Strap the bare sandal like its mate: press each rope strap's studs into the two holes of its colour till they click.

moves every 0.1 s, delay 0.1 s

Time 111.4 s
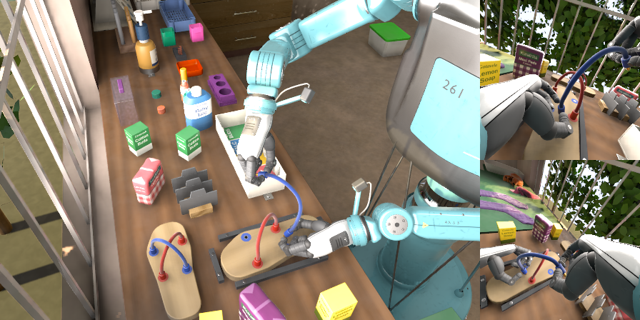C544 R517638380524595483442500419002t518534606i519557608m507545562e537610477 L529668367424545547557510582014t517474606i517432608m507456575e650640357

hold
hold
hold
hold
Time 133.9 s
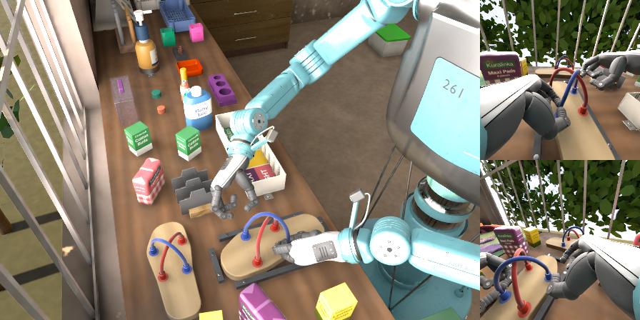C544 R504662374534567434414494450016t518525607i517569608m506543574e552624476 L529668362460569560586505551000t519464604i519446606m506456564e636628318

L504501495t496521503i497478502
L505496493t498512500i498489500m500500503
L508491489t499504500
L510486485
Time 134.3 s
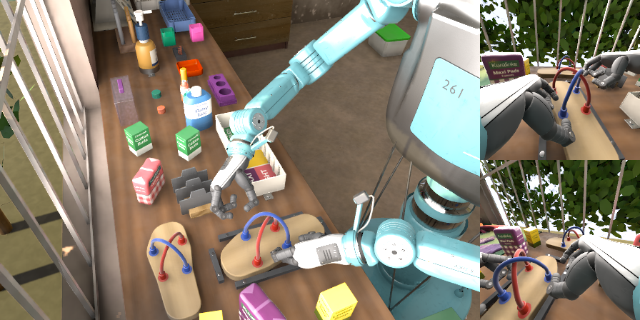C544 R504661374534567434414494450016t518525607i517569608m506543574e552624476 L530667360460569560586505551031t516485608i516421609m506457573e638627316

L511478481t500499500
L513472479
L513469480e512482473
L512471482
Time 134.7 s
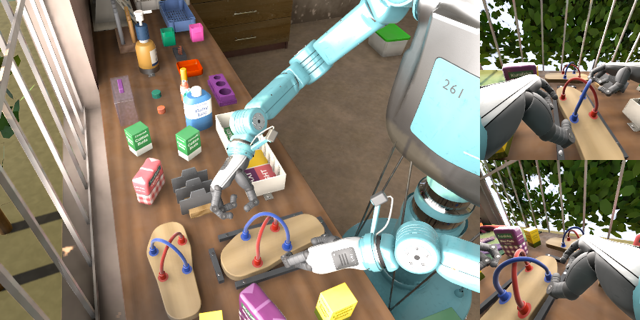C544 R504661374534567434414494450016t518525607i517569608m506543574e552624476 L535659352460569560586506551032t516485608i516420609m506457574e643623308

L509478486
L506486491
L503493496
hold
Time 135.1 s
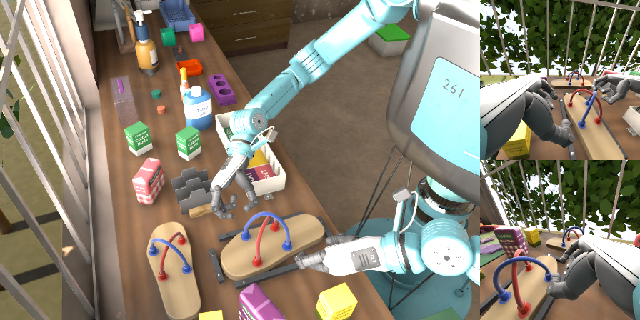C544 R504661374534567434414494450016t518525607i517569608m506543574e552624476 L539649346460569560586506551031t516485608i516420609m506457574e647618300

hold
hold
R501495503t499494500i499505500
R502489506t498490501i498510501
R504480512t498490501
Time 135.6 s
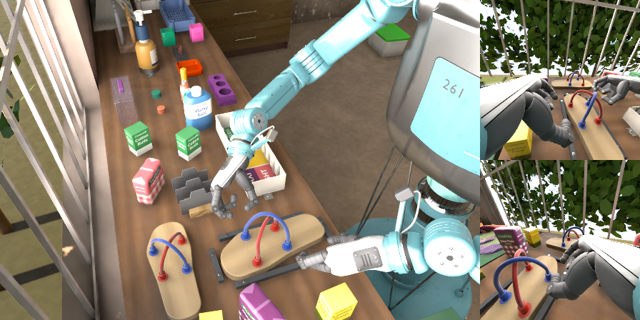C544 R504661374534567434414494450017t517524607i517570608m506543574e552624476 L540648346460569560586505551031t516485608i516420609m506457574e647617300

R507473516t499494501i499506501
R508469519
R507469517
R505476513
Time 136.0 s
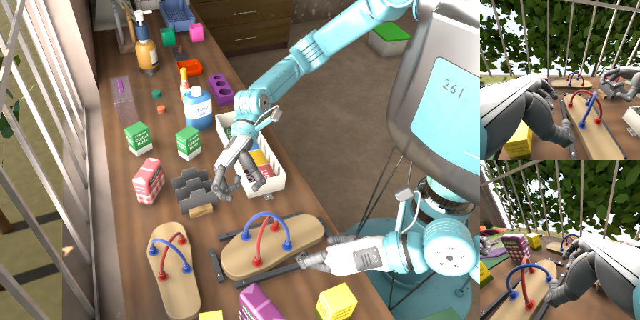C544 R507650381533567434413494450031t516515608i516579609m506543574e553620485 L540648346460569560586506551031t516485608i516420609m506457574e647617300

R504485508
R502494504
hold
R500500500
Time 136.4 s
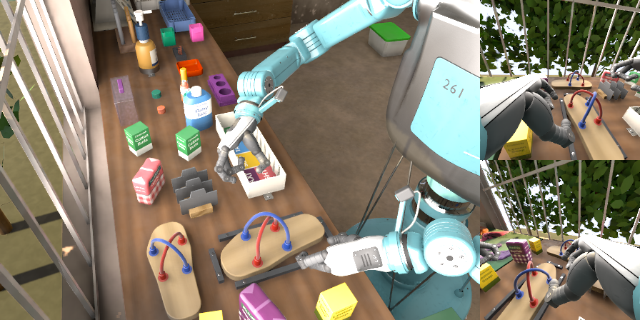C544 R508643385533567434414494450032t516515608i515579609m506543574e553616490 L540648346460569560586505551031t516485608i516420609m506457574e647617300

hold
hold
hold
hold
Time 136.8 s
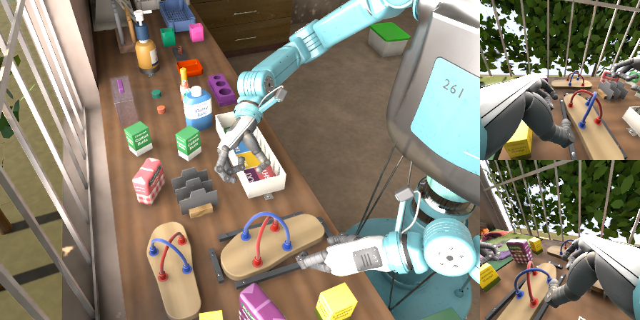C544 R508643385534567434414494450032t516515608i515579609m506543574e552616490 L540648346460569560586505551031t516485608i516420609m506457574e647617300

hold
hold
hold
hold
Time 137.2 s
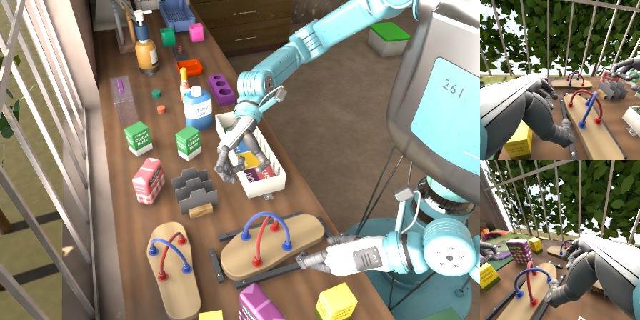C544 R508643385534567434414494450032t516515608i515579609m506543574e552616490 L540648346460569560586505551031t516485608i516420609m506457574e647617300

done
